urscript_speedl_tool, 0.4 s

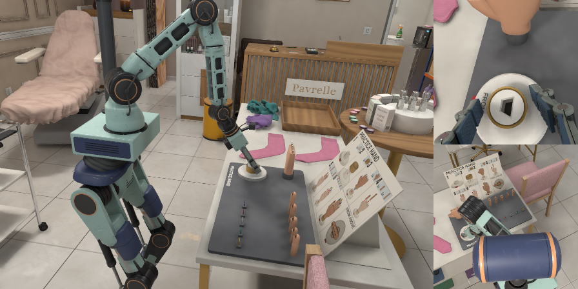R 184 635 1186, 55 82 13, 22 0 -97, 73. Base. Camera 693, 2 42 91, 100 -5 0

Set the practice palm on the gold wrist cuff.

speedl(in_tool([0.028, -0.003, -0.042, 0.01, -0.02, -0.02]), a=5)
rq_move(119)
set_base([0.000, 0.000, 0.000])
